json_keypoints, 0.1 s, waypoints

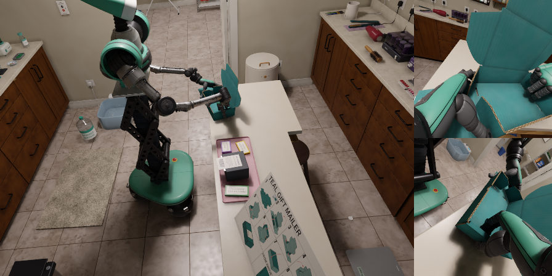R 492 -129 905, 18 -6 -98, -26 96 -11, 5, tips 16 34 125, 23 55 124, 6 53 123, -10 44 55, -22 42 51. L 441 60 916, 20 -74 -65, -96 -28 3, 96, tips 10 34 109, 20 -123 112, 4 -125 112, -13 -122 113, -30 -123 85. Base. Camera 409 -1493 2007, -2 73 -68, 100 -5 -8
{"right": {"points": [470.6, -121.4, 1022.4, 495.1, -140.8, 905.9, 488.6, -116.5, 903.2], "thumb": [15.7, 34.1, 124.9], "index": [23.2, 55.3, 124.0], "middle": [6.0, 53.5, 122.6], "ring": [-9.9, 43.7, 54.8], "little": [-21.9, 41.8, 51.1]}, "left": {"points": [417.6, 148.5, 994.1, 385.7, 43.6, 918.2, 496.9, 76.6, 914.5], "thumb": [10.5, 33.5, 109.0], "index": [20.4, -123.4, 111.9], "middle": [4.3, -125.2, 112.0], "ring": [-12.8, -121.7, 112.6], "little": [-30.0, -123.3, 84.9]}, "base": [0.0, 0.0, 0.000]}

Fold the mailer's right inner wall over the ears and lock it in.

{"right": {"points": [470.3, -122.0, 1011.4, 492.4, -138.4, 894.2, 487.3, -119.2, 892.2], "thumb": [18.6, 48.9, 120.5], "index": [22.8, 54.7, 123.0], "middle": [5.6, 50.9, 122.3], "ring": [-9.9, 43.5, 56.0], "little": [-21.7, 41.0, 51.6]}, "left": {"points": [419.3, 147.4, 993.6, 388.1, 41.9, 918.4, 498.9, 75.9, 914.2], "thumb": [16.0, 30.1, 111.6], "index": [21.1, -123.1, 112.5], "middle": [4.3, -125.9, 111.2], "ring": [-12.8, -119.8, 113.5], "little": [-30.6, -123.3, 85.4]}, "base": [-0.1, 0.2, 0.001]}
